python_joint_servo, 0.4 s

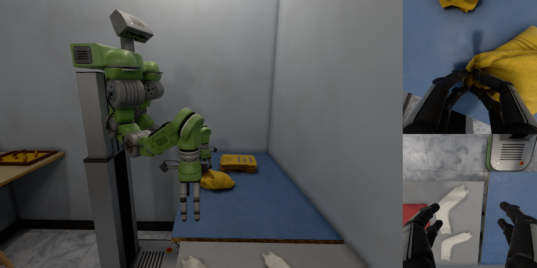R joints 43 -31 92 57 108 162 -26, 356 -443 200, 2 0 -100, -3 100 0, 112, tips 18 -64 147, 18 64 147, -18 64 147, -18 -64 147. L joints -7 -42 67 75 138 121 -96, 387 161 37, 4 0 -100, 48 -88 2, 0, tips 19 10 146, 18 -5 147, -18 -8 148, -18 7 148. Torso joints 725. Base. Camera 408 -1010 563, -3 97 -24, 100 3 -1
right.servo_j([0.743, -0.535, 1.605, 0.999, 1.893, 2.833, -0.462])
right.gripper.move(0.112)
right.move_thumb(0.018, -0.064, 0.147)
right.move_index(0.018, 0.064, 0.147)
right.move_middle(-0.018, 0.064, 0.147)
right.move_ring(-0.018, -0.064, 0.147)
left.servo_j([-0.118, -0.736, 1.176, 1.311, 2.413, 2.120, -1.682])
left.gripper.move(0.000)
left.move_thumb(0.019, 0.010, 0.146)
left.move_index(0.018, -0.005, 0.147)
left.move_middle(-0.018, -0.008, 0.148)
left.move_ring(-0.018, 0.007, 0.148)
torso.move(0.725)
base.move(0.000, 0.000, 0.000)

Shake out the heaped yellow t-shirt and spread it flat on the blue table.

right.servo_j([0.770, -0.531, 1.553, 1.072, 2.012, 2.807, -0.532])
right.gripper.move(0.088)
right.move_thumb(0.018, -0.054, 0.147)
right.move_index(0.018, 0.048, 0.147)
right.move_middle(-0.018, 0.048, 0.147)
right.move_ring(-0.018, -0.048, 0.147)
left.servo_j([-0.175, -0.876, 1.289, 1.515, 2.386, 2.165, -1.724])
left.move_thumb(0.019, -0.033, 0.112)
left.move_index(0.018, 0.048, 0.086)
left.move_middle(-0.018, 0.049, 0.085)
left.move_ring(-0.018, -0.049, 0.085)
